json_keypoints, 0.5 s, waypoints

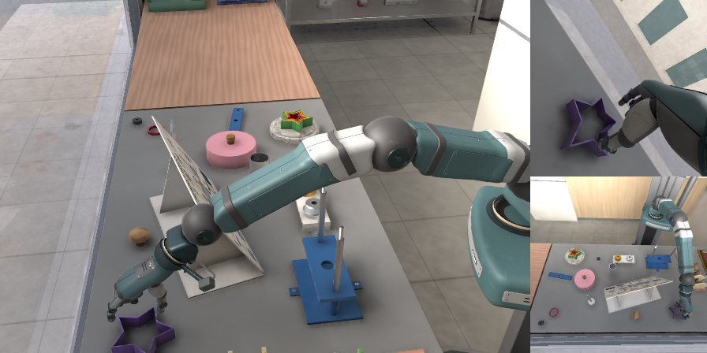R 788 335 70, 21 -5 -98, 82 55 15, 52, tips 15 1 125, 15 93 125, 6 43 74. Base. Camera 387 964 873, 18 -80 -57, -98 -22 -1
{"arm": {"points": [762.9, 340.8, 186.9, 758.2, 315.3, 64.2, 817.6, 355.4, 75.0], "thumb": [15.5, 0.8, 124.5], "index": [15.3, 92.9, 125.3], "middle": [6.3, 43.5, 74.2]}, "base": [0.0, 0.0, 0.000]}

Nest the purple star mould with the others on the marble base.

{"arm": {"points": [760.5, 340.5, 155.2, 756.2, 315.2, 32.7, 814.7, 354.7, 43.3], "thumb": [15.5, 2.6, 124.5], "index": [15.3, 91.0, 125.3], "middle": [6.3, 43.5, 74.3]}}
